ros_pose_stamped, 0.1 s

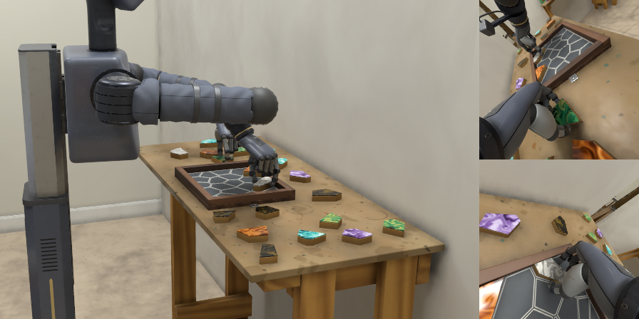R 490 -6 35, 0 0 -100, 70 -71 0, 27, tips 16 18 124, 16 76 126, 7 44 67, -10 41 59, -22 40 53. L 447 300 20, 0 0 -100, -11 99 0, 32, tips 15 -14 124, 15 -77 125, 6 -44 73, -10 -40 65, -21 -39 59. Base. Camera -54 -1759 623, 25 93 -28, 97 -26 1
right_pose: {position: {x: 0.4897, y: -0.0060, z: 0.0353}, orientation: {x: -0.926, y: -0.378, z: 0.000, w: 0.000}}
right_gripper: {position: 0.0268}
right_thumb: {thumb_x: 0.0158, thumb_y: 0.0182, thumb_z: 0.1244}
right_index: {index_x: 0.0156, index_y: 0.0757, index_z: 0.1257}
right_middle: {middle_x: 0.0065, middle_y: 0.0442, middle_z: 0.0666}
right_ring: {ring_x: -0.0103, ring_y: 0.0409, ring_z: 0.0589}
right_little: {little_x: -0.0218, little_y: 0.0403, little_z: 0.0534}
left_pose: {position: {x: 0.4465, y: 0.3000, z: 0.0205}, orientation: {x: 0.053, y: -0.999, z: 0.000, w: 0.001}}
left_gripper: {position: 0.0317}
left_thumb: {thumb_x: 0.0153, thumb_y: -0.0135, thumb_z: 0.1244}
left_index: {index_x: 0.0152, index_y: -0.0767, index_z: 0.1254}
left_middle: {middle_x: 0.0061, middle_y: -0.0437, middle_z: 0.0729}
left_ring: {ring_x: -0.0100, ring_y: -0.0401, ring_z: 0.0654}
left_little: {little_x: -0.0213, little_y: -0.0391, little_z: 0.0588}
base: {forward: 0.0000, left: 0.0000, turn_left: 0.000}

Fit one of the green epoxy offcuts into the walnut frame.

right_pose: {position: {x: 0.4898, y: -0.0060, z: 0.0353}, orientation: {x: -0.926, y: -0.378, z: 0.000, w: 0.000}}
right_gripper: {position: 0.0290}
right_thumb: {thumb_x: 0.0148, thumb_y: 0.0169, thumb_z: 0.1244}
right_index: {index_x: 0.0146, index_y: 0.0769, index_z: 0.1257}
right_middle: {middle_x: 0.0065, middle_y: 0.0443, middle_z: 0.0721}
right_ring: {ring_x: -0.0104, ring_y: 0.0407, ring_z: 0.0639}
right_little: {little_x: -0.0212, little_y: 0.0390, little_z: 0.0561}
left_pose: {position: {x: 0.4465, y: 0.2997, z: 0.0207}, orientation: {x: 0.053, y: -0.999, z: 0.001, w: 0.001}}
left_gripper: {position: 0.0161}
left_thumb: {thumb_x: 0.0161, thumb_y: -0.0211, thumb_z: 0.1236}
left_index: {index_x: 0.0160, index_y: -0.0691, index_z: 0.1245}
left_middle: {middle_x: 0.0061, middle_y: -0.0437, middle_z: 0.0700}
left_ring: {ring_x: -0.0100, ring_y: -0.0401, ring_z: 0.0625}
left_little: {little_x: -0.0205, little_y: -0.0398, little_z: 0.0564}
base: {forward: -0.0001, left: 0.0000, turn_left: 0.000}
